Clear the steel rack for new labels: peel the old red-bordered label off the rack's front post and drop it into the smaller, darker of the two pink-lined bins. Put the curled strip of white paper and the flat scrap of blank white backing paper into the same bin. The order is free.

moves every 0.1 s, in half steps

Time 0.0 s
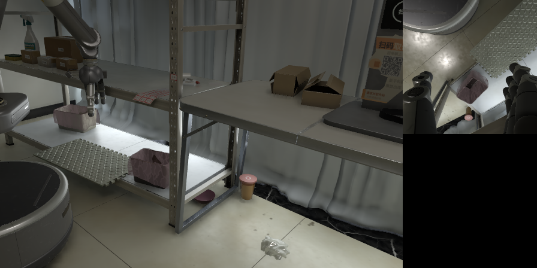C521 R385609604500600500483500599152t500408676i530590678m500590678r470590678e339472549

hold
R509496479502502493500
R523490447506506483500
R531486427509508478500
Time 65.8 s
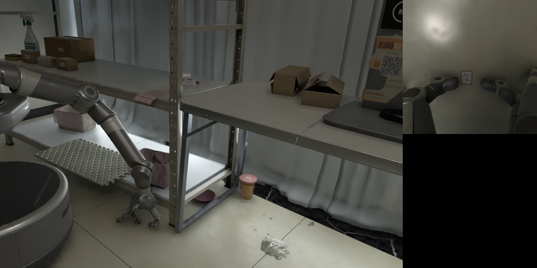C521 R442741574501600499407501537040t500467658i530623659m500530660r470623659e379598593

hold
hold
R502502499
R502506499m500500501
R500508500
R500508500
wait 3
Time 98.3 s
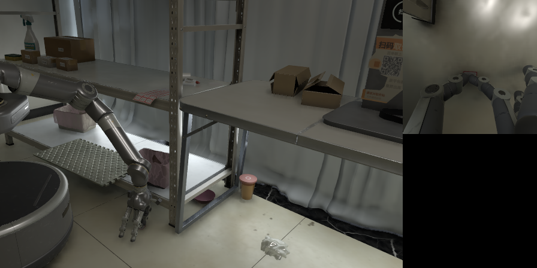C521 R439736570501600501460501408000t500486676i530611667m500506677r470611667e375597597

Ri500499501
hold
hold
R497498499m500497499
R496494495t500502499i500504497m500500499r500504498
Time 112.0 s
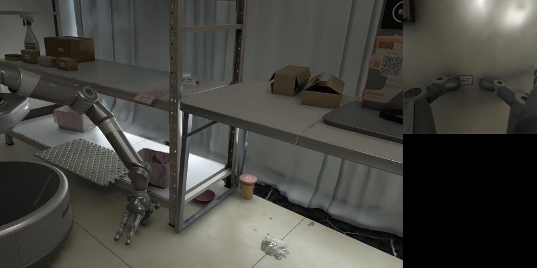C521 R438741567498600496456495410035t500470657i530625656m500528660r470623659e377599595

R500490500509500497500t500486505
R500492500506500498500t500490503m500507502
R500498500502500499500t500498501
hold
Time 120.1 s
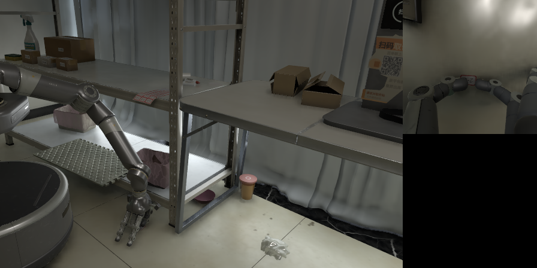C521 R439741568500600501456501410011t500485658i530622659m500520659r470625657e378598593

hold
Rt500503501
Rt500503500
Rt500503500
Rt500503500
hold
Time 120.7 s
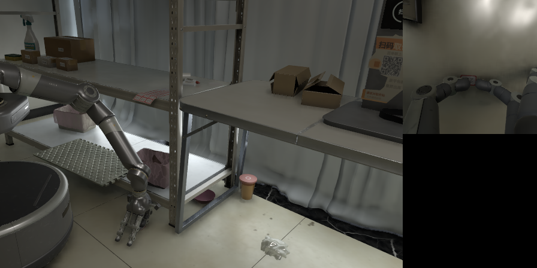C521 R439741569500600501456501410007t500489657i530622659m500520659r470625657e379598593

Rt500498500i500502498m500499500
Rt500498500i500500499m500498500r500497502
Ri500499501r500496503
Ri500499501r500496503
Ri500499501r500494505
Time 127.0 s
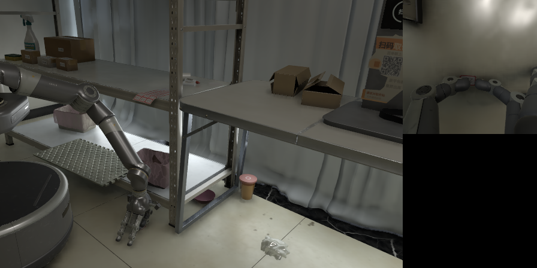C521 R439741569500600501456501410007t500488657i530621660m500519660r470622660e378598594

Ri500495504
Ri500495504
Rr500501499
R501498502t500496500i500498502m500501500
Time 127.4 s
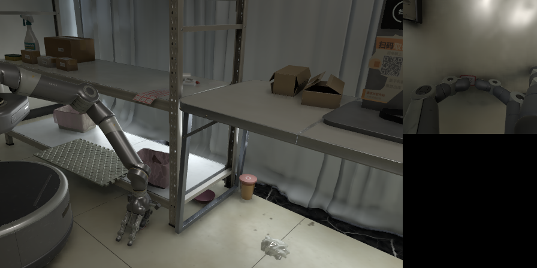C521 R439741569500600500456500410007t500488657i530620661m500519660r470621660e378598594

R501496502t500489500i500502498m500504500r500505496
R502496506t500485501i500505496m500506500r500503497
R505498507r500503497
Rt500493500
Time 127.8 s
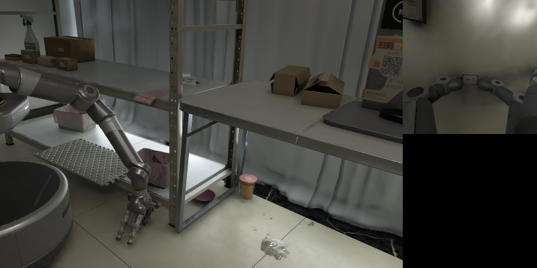C521 R439741570501600501456501410026t500475658i530625657m500524660r470624658e378597594

hold
R500500500
R500502500
hold
hold
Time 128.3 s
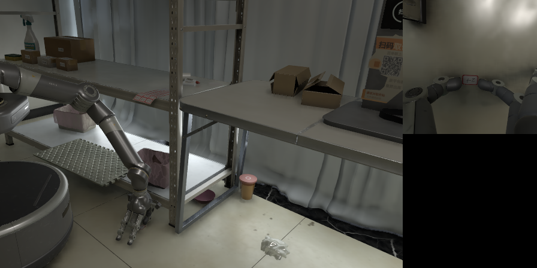C521 R439741570501600501456501410028t500473658i530625657m500525660r470624657e378597594

hold
R500502500
R500502500498500501500
R500502500
hold
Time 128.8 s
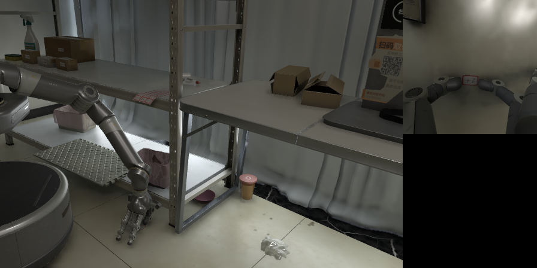C521 R439741570500600500456501410028t500473658i530625657m500525660r470624657e378598594

hold
Rm500500501
R500502500
R500504500
R500506500m500501501
hold
hold
Rt500505501m500496501
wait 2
Rt500499500m500499500
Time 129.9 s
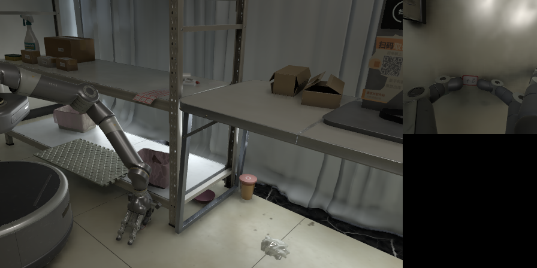C521 R439741570501600500456501410024t500476658i530625657m500523660r470624657e378598594

Rt500500499i500498502m500498499r500497503
Ri500496503r500494505
Ri500495504m500498500r500494505
hold
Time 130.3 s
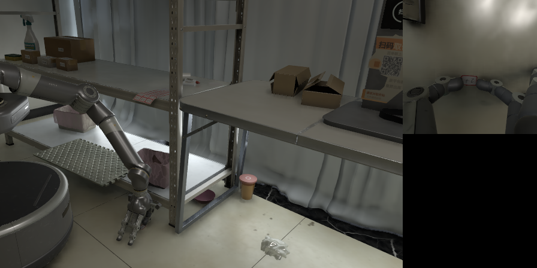C521 R439741570500600500456500410022t500476657i530622660m500522659r470621660e378598594

Ri500493505r500494505
Ri500493506r500493505
Rt500501500i500493505m500499500r500494505
R500500500i500495504r500496503
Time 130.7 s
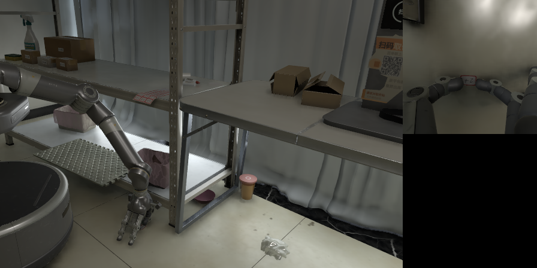C521 R439741569500600499456499410021t500476657i530619662m500521659r470619662e378598594

R499496503t500499501i500500499m500502501r500501500
R501496504502500495500t500497501i500505496m500505501r500504497
R505498502497502486500t500496501m500505501r500507494
R506498500494504485500i500506495
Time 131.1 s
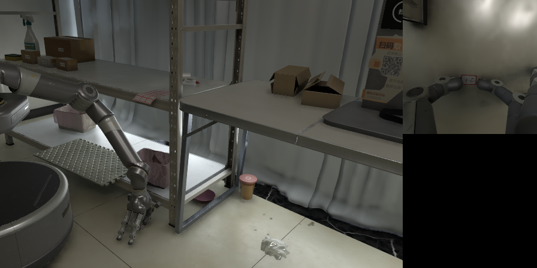C521 R440741570505600498455501411026t500474658i530622659m500524660r470623659e376597596

Rr500502498
Rr500502498
hold
hold
R500504500
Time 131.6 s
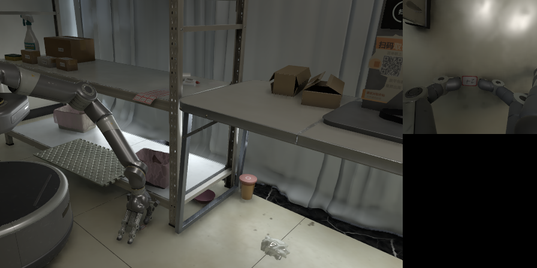C521 R440740570508600497454501411029t500472658i530625657m500525660r470623659e375597597

R500506500
Rr500502498
Rr500502498
Rm500501500
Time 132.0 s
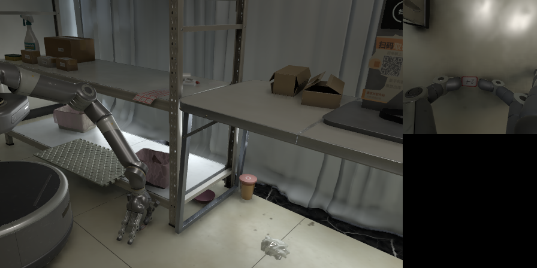C521 R440741570508600497454501411030t500472658i530625657m500525660r470623659e375598597

Rr500503497
hold
R500502500r500503496
R500504500
Rr500504496
R500504500r500504495
Rm500501501r500504495
Rr500504495
Rr500504494
Rr500505494
Rt500504500m500497501r500503496
Rt500505500m500496501r500502498
Rm500495500
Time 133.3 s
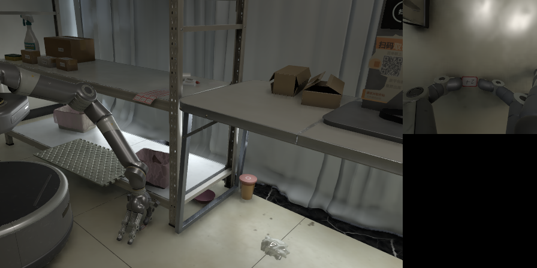C521 R440741570507600497454500411026t500475658i530625657m500525660r470623659e375598597

Rt500503500m500495500r500502498
Rt500499499i500499501m500498499r500502498
Ri500496504r500499500
Ri500494505r500499501
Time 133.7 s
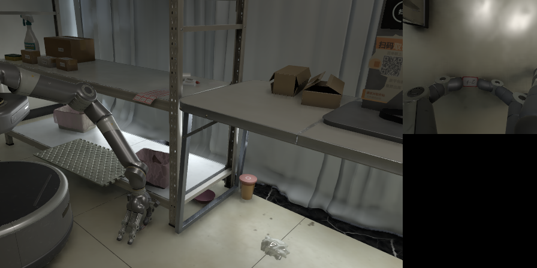C521 R440741570507600496454500411025t500475658i530624658m500523660r470622659e375598597

Rt500501500i500494505r500498502
Rm500499500
Rt500501500i500497502r500497502
Ri500497502
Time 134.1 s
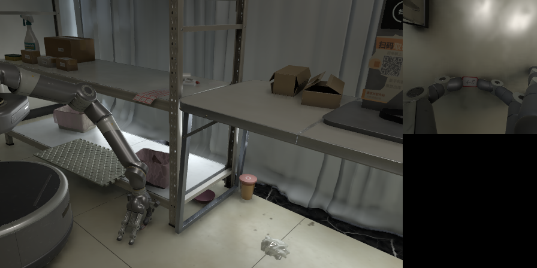C521 R440741570507600496454500411025t500475658i530618663m500523659r470623659e375598597

R500500500500500500500
Rr500493505
R501502502r500494505
Ri500499501
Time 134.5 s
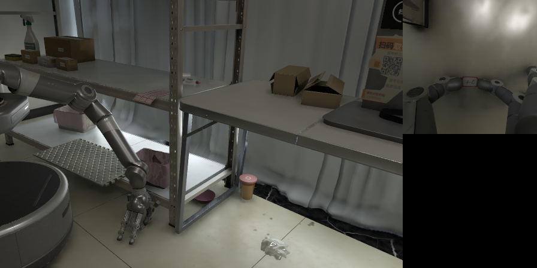C521 R440741570507600496455499411025t500475658i530616664m500523660r470620660e374598597

R501500502503500497500
hold
R501500502502500499500
R501500502
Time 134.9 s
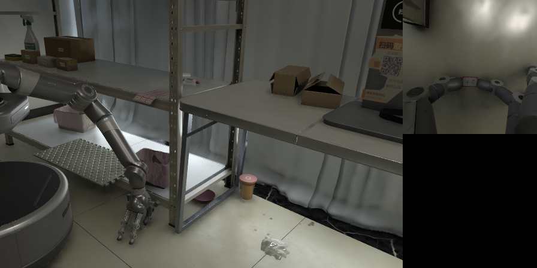C521 R440741570507600496455500411025t500475658i530616664m500523660r470620661e374598597

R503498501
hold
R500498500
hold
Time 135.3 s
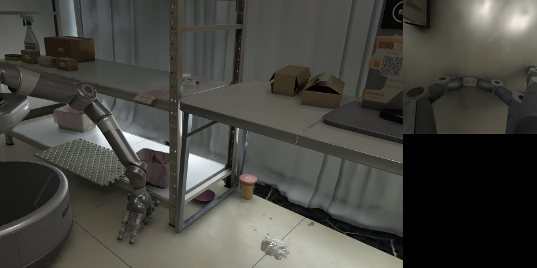C521 R440740570507600496455500411025t500475658i530615664m500523660r470618662e375597597

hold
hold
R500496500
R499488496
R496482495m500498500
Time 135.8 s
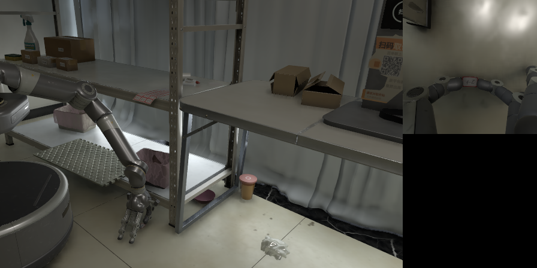C521 R440739569507600497455501411025t500475658i530615664m500523660r470616664e375596598

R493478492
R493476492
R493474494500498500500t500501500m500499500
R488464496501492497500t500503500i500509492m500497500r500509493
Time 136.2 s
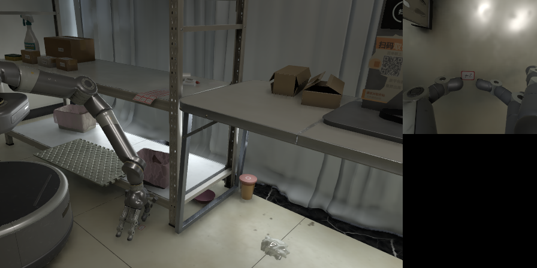C521 R438734568508600497455501411023t500475658i530615664m500521660r470616664e374591600

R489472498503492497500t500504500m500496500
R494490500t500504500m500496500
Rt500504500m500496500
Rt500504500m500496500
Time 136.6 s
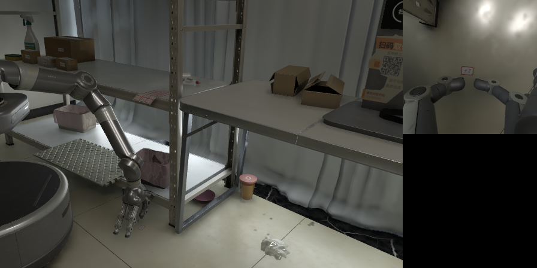C521 R437730568510600499458503409014t500479658i530624657m500517660r470623658e374587602

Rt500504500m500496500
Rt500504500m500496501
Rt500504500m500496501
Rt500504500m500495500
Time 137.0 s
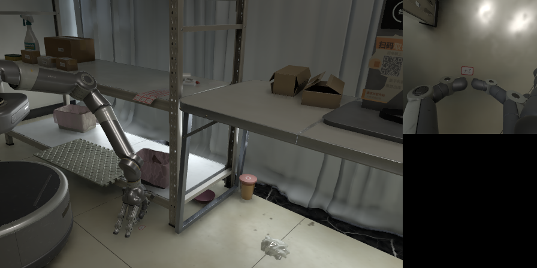C521 R437730568509600499458503409006t500483658i530624657m500513660r470623658e374587602

Rt500504500m500495500
R500502500t500493500m500509500
R503510501t500486501m500517500
R503520503498502501500
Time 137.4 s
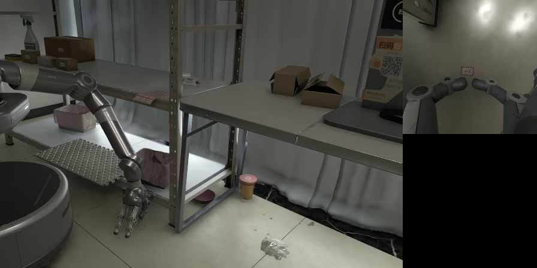C521 R437731568509600499458503409014t500480659i530624657m500517660r470623658e374588602

R505528507t500492500
R507532506498504501500m500503500
R504532505t500499499
R504524505498502501500
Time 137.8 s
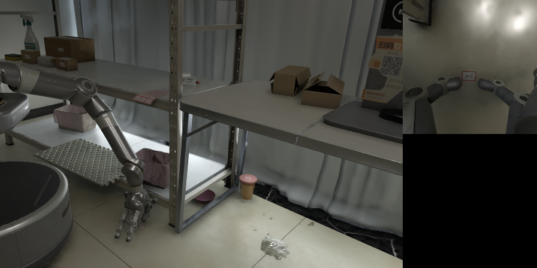C521 R438738569508600497456501410030t500473658i530624657m500526660r470623658e374594599

R503514501
R502508499
hold
hold
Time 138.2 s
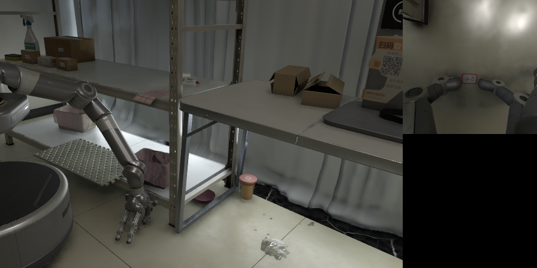C521 R438740569508600496456500410030t500472658i530624657m500526660r470623658e374596598

hold
R499504503
R499508503
hold
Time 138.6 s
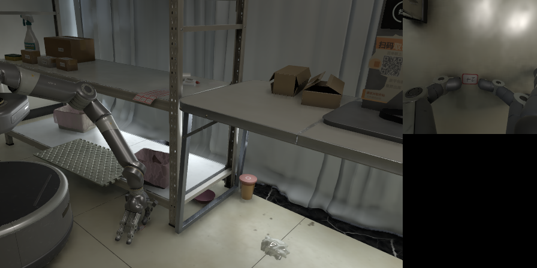C521 R438741569508600496456500410030t500472658i530624657m500526660r470623658e374597598

R500500500502500499500
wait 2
Rr500502498
R500502500
R500504500r500499500
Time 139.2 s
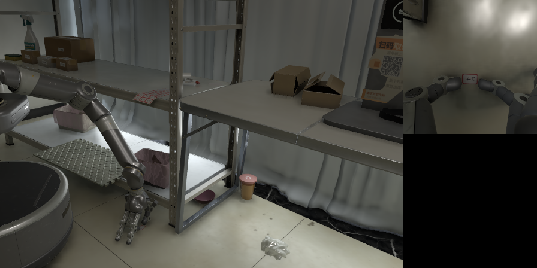C521 R438741569508600497456501410030t500472658i530624657m500526660r470624658e374597598

hold
Rr500499500
Rr500499501
Rr500499500
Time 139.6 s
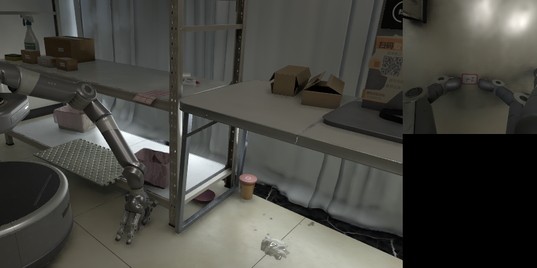C521 R438741569508600496456500410029t500472658i530624657m500525660r470622660e374597598

Rm500501501r500499499
R501504502502500499500t500499500r500500499
Rr500506493
Rr500507492
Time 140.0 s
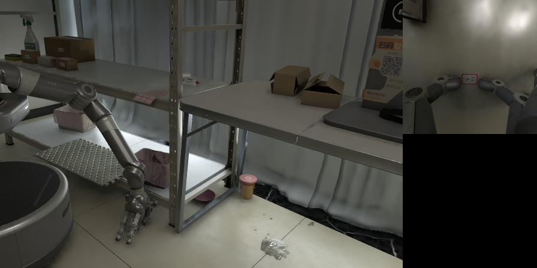C521 R438741569507600496456500410030t500472658i530624657m500525660r470622659e374597598

Rt500504500m500497500r500505494
Rt500502500i500500501r500502498
Ri500498502m500497499r500499501
Ri500494505r500497502
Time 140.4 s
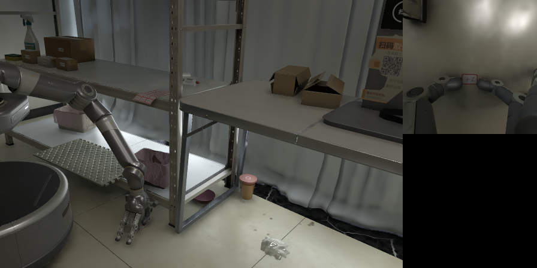C521 R438741569507600496456500410026t500474658i530623658m500523659r470622659e374597598

Rt500501500i500493506r500497503
Ri500494505m500499500
Ri500494505r500497503
R500500500500500500500m500499500
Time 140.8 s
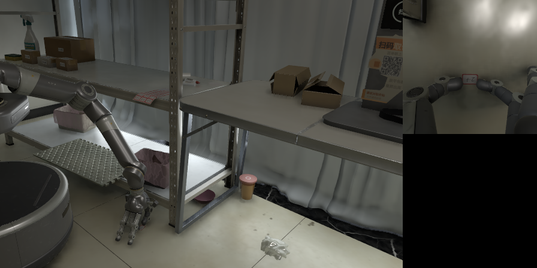C521 R438741569507600496456499410024t500475658i530616664m500522659r470622660e374597598

Rt500501500i500496502m500499500r500496503
Rm500499500
Rm500499500
R500500500500500500500i500499501m500499500r500495504
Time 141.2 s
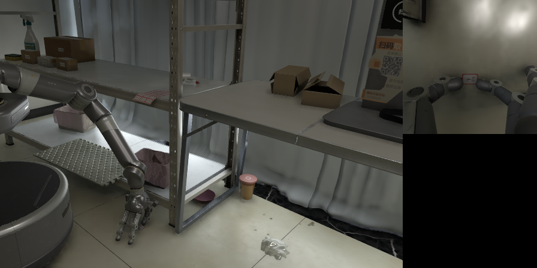C521 R438741569507600495456499410023t500475658i530614665m500521659r470620661e374597598

Rt500501499m500499500r500494505
hold
Rt500501500m500499500r500496503
Rt500501500r500499501
Ri500501499
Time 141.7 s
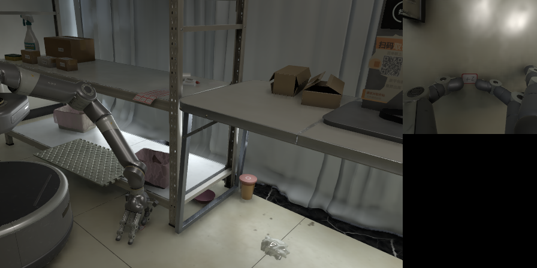C521 R438741569506600495456498410020t500476657i530613666m500520659r470619662e374597598

Rt500498501i500506496m500503501r500502498
Rt500496500i500510492m500505501r500504496
Ri500510492m500505501r500505495
Rt500497500r500506494
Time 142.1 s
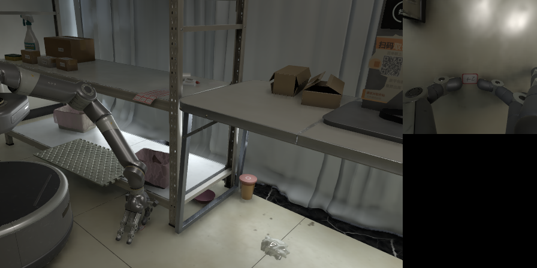C521 R438741569506600495456498410028t500473657i530623658m500524660r470619662e374597598

Rr500507494
Rr500507493
Rr500506494
hold
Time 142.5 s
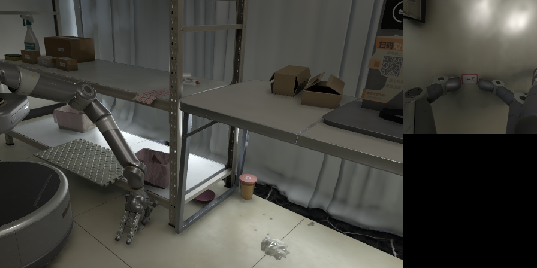C521 R438741569507600495456499410030t500472657i530625657m500525660r470622660e374597598

hold
R501502502504500499500
R501504504507500495500
Rr500505495
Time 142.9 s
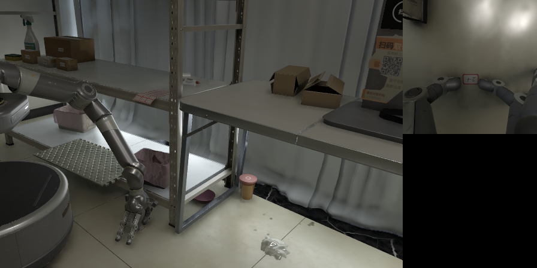C521 R438741569508600498456501410030t500472657i530625657m500525660r470623658e375597598

Rr500505496
hold
Rm500501501r500503497
Rr500499501
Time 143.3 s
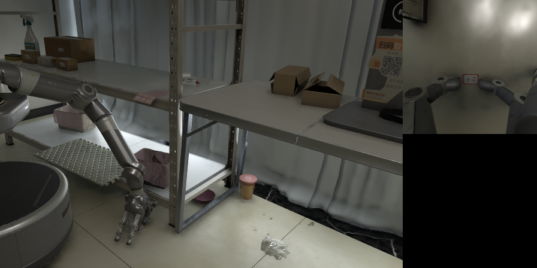C521 R438741569508600498456502410030t500472657i530625657m500525659r470627655e375597598

R500504500
R497504499r500498502
hold
Rm500502502
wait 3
R500506500m500503503
hold
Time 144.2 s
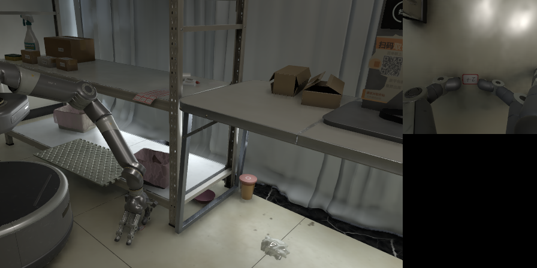C521 R438741569508600498456502410029t500472657i530625657m500525659r470626656e375597598

hold
Rm500504503
hold
Rr500499500
Rm500505504
Rr500498501
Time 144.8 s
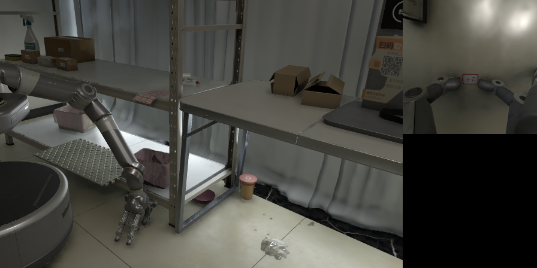C521 R438741569508600498456502410030t500472658i530625657m500525659r470625656e375597598

Rr500497502
R500506500500500500500m500505504
hold
Rr500499501
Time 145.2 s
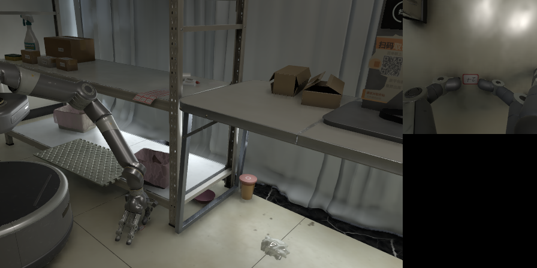C521 R438741569508600497456501410030t500472658i530625657m500525660r470623657e375597598

Rm500506504r500500501
hold
Rr500498502
Rt500505500m500497501r500501500
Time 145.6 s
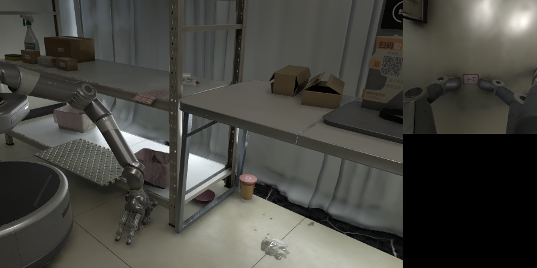C521 R438741569508600497456501410030t500472658i530625657m500525660r470624657e375597598

Rm500496500
Rm500495500
Rt500503501m500496501
Rt500500499i500498502m500498500r500497502
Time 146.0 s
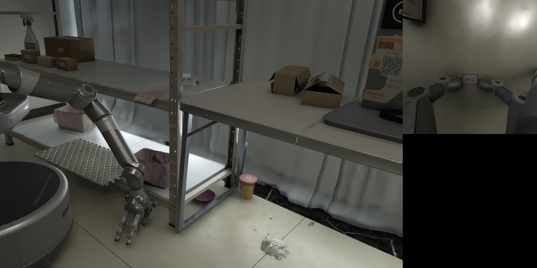C521 R438741569508600497456501410025t500475658i530625657m500524660r470625657e375597598

Ri500494505r500494505
Rt500499499i500493506r500493506
R501506502t500501500i500494505m500498500r500494505
Ri500495504r500493506
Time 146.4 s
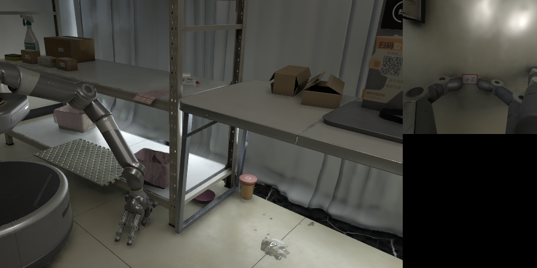C521 R438741569508600497456501410025t500474657i530619662m500523659r470623658e375597598

hold
hold
R501506502505500502500r500492506
R501506502507500506500
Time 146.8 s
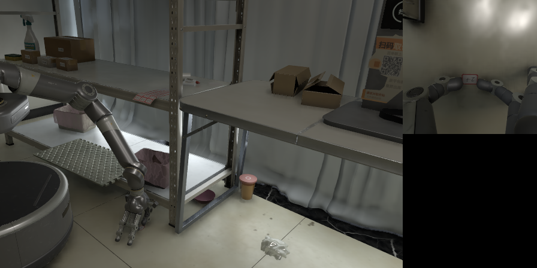C521 R438741569506600498456500410025t500475658i530618663m500523659r470622659e375597597

R501506502507500508500
R501508502507500508500
hold
hold
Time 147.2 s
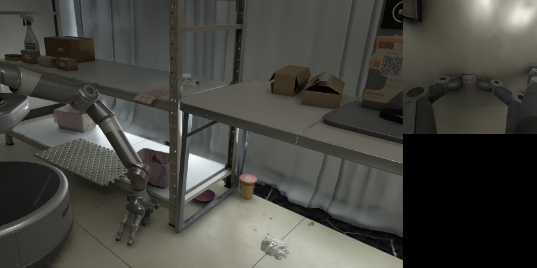C521 R438741569501600499456500410023t500475657i530618662m500522659r470619661e378597594

Ri500496503m500498500r500495504
hold
Rt500501500
Rm500499500
R501504502i500497502r500496503
R501498502t500499500i500501499m500502500r500501500
